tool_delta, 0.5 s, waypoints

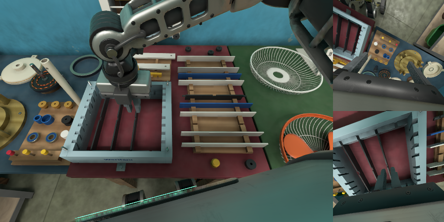R -93 350 235, 0 100 0, 100 0 -4, 13. L -410 163 142, 0 100 0, -97 0 -23, 110. Base. Head -13 57. Camera 439, 0 84 54, 100 0 0

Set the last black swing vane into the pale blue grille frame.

R523559480499500541505 L500499500500500500500 B500500500
